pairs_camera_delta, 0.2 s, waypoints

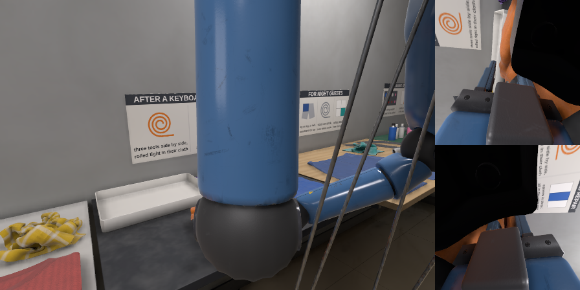R 81 193 769, -49 10 87, -17 -99 1, 32. L -23 204 709, -49 10 87, 16 99 -2, 49. Base. Camera 388, -4 -98 -20

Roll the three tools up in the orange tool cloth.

R: position x=+0 y=-1 z=+0 rotation rx=+3.0 ry=-0.5 rz=+1.7 grip=-2 | L: position x=+0 y=-1 z=-1 rotation rx=+3.3 ry=-0.4 rz=+1.3
